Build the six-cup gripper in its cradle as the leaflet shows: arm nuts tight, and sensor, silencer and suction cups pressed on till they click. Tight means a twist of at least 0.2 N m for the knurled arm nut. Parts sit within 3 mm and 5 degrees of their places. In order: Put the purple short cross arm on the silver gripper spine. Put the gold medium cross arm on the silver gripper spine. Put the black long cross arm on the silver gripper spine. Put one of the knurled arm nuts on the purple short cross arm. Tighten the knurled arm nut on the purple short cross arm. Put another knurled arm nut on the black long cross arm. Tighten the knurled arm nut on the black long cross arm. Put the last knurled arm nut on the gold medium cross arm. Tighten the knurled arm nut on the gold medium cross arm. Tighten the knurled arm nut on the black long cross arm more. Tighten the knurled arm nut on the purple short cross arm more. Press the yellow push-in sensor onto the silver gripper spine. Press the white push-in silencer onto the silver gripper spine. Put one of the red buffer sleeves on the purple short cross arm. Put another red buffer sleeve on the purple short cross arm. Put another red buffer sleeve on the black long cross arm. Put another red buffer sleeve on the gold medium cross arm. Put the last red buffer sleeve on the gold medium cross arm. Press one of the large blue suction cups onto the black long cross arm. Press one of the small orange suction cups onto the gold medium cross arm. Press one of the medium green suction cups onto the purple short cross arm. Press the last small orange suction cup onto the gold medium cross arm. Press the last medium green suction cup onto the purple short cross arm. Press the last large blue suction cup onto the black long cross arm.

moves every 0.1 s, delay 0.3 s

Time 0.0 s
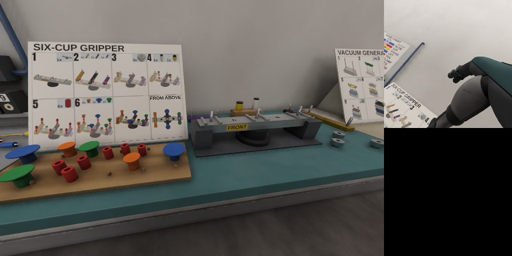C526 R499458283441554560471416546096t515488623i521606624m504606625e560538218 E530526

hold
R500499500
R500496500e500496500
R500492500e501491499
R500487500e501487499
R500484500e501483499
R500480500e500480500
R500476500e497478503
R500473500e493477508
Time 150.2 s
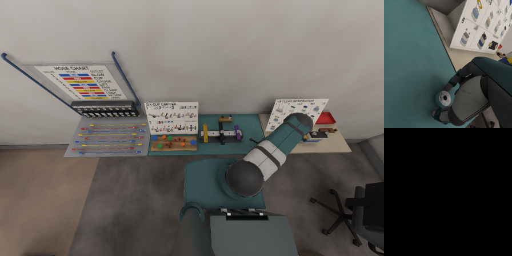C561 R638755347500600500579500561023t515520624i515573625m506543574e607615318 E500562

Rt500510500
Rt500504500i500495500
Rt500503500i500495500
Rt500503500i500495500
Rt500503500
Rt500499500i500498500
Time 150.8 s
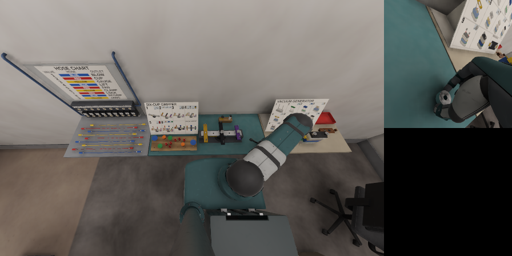C561 R638755347500600500579500561014t515526624i515568625m506543574e607615318 E500562

Rt500503499i500495498m500500498
Rm500500497
Rt500506499i500495499m500500497
R500497501m500500497
R497484501m500500497
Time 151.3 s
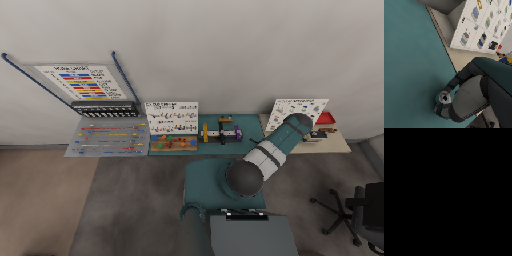C561 R638755347500600500579500561011t515527624i515564625m506543572e607615318 E500562

R493470501500499500500i501495499m500500497
R486459502500497500500
R478454503500496500500m500501498
R467459504500494500500
R457469504500493501500
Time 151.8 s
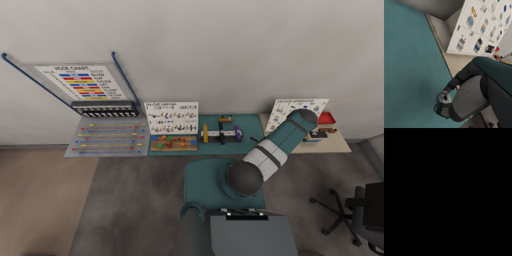C561 R635743348500600500578500563011t515528624i515564626m507544568e606603319 E500562

R450478504500491501500
R447483504500490500500
R445487504500489500500
R444490505499488501500
R444491506499487501500
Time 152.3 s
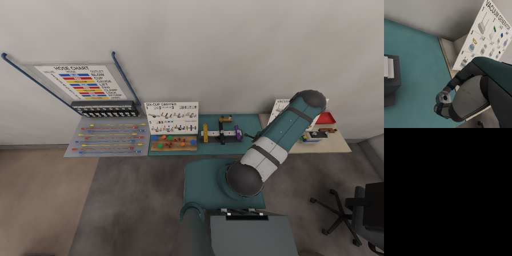C561 R613727349501600500568499573011t515528624i515565626m507545567e596586326 E500562

R444491508500486501500
R444490510500486500500
R444490511500485500500
R444490513500484501500
R445490516500484501500
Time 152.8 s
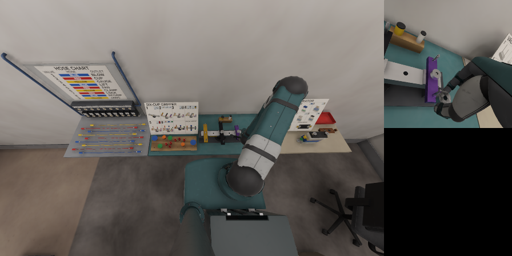C561 R584722352500600500548500588011t515528624i515564626m507545567e579581336 E500562

R446490518500484501500
R445492519500483500500
R445495519500483500500
R445500518500484501500
R445508517501485501500
